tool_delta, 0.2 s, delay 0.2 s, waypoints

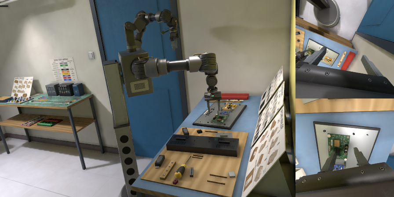R 371 633 1574, 1 100 0, -96 1 27, 56. L 194 228 2037, 0 100 0, 28 0 96, 110. Base. Camera 738, -4 30 95, 99 15 0

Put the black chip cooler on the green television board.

R604561500498501467497 L500500500500500500500 B500500500
